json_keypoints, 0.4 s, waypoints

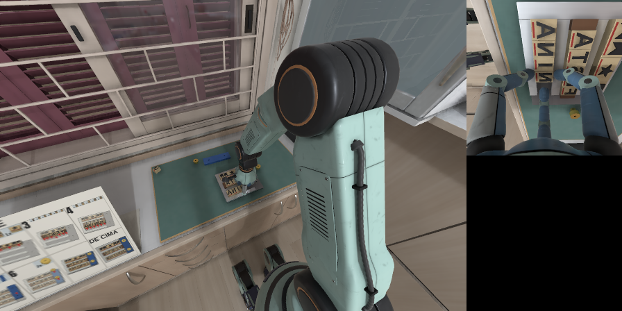R 367 -16 46, 1 -1 -100, 87 -49 1, 34, tips 0 -27 147, 22 14 147, -19 11 145. Base. Camera 49 179 685, 60 -26 -75, -40 -92 0
{"arm": {"points": [366.0, -14.6, 166.5, 343.6, -2.4, 46.1, 391.0, -29.3, 46.9], "thumb": [0.0, -27.3, 146.6], "index": [22.2, 13.9, 146.7], "middle": [-19.1, 11.2, 144.9]}, "base": [0.0, 0.0, 0.000]}

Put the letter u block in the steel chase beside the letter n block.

{"arm": {"points": [384.1, 9.9, 204.4, 360.2, 25.5, 83.9, 413.8, -4.5, 85.0], "thumb": [0.0, -29.2, 146.6], "index": [24.8, 15.0, 146.7], "middle": [-24.0, 14.0, 145.9]}}
